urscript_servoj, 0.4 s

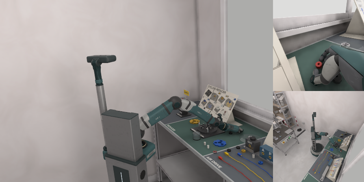R joints 45 54 77 -9 62, 640 -533 -1, 75 0 -66, 0 -100 0, 22, tips 17 21 107, 17 73 108, 6 44 74. Torso joints 526. Base. Camera -1178 -960 906, 77 57 -28, 57 -82 -11
servoj([0.7901, 0.9426, 1.3381, -0.1538, 1.0864])
rq_move(197)
set_thumb([0.017, 0.021, 0.107])
set_index([0.017, 0.073, 0.108])
set_middle([0.006, 0.044, 0.074])
set_torso([0.526])
set_base([0.000, 0.000, 0.0000])

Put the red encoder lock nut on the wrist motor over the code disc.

servoj([0.7899, 0.9419, 1.3393, -0.1551, 1.0870])
rq_move(216)
set_thumb([0.017, 0.026, 0.107])
set_index([0.017, 0.067, 0.108])
set_base([0.000, 0.000, 0.0002])
